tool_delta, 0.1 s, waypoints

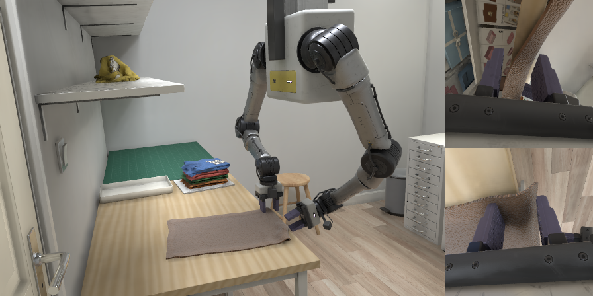R 153 561 1369, -1 100 -1, 97 1 25, 42. L 220 581 1268, -92 31 -25, -30 -95 -8, 37. Base. Camera 576, -1 22 98, 100 6 0

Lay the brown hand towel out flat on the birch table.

R500503503498500500499 L500506522500500500500 B500500500
